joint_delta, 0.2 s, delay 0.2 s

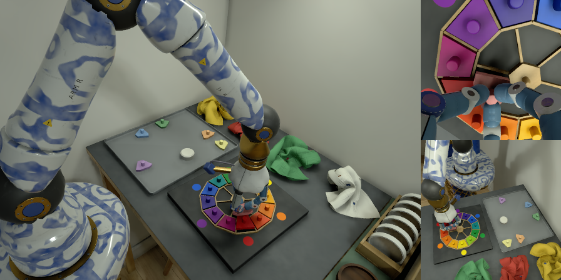R joints 20 28 -21 114 16 41 -50, 388 -254 51, 1 1 -100, 100 -3 1, 7, tips 0 -11 145, 10 7 146, -10 7 146. Torso joints 482. Base. Camera -47 -406 611, 67 40 -62, 55 -83 6

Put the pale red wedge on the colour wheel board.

R540523518474533537470493t500508496i491494495m509493494 B500500500
